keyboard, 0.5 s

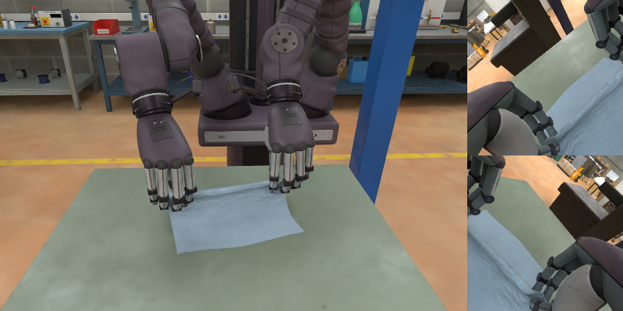R -94 338 474, 0 100 0, 45 1 -90, 0, tips 17 31 139, 22 46 141, 3 45 140, -13 43 136, -27 45 121. L 79 337 522, 0 100 0, -6 0 100, 0, tips 17 -33 139, 22 -47 141, 4 -45 140, -13 -42 136, -28 -45 121. Camera 1290, 0 47 88, 100 0 0

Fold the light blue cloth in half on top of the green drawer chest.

R> d3 r24 s12 k4 l1 thumb 0 2 0 index 0 -1 0 L> d2 r24 s12 k3 l1
